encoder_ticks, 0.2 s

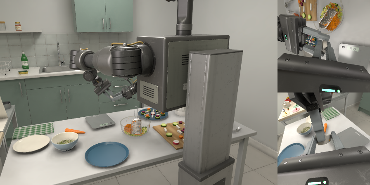R joints 74 23 -110 89 5 -6 -103, 608 50 227, 39 84 -37, 91 -42 -1, 45. L joints 86 11 -102 50 -64 42 111, 606 58 232, -26 -58 -78, 33 70 -63, 13. Torso joints 825. Base. Camera -589 644 665, 80 -53 -29, -55 -83 -1
2892,2308,794,3063,2110,1982,880,45,3023,2175,892,2620,1316,2525,3305,13,825,0,0,2048

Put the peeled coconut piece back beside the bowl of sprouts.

2892,2308,794,3063,2110,1982,880,36,3023,2175,892,2620,1316,2525,3305,0,825,0,0,2048
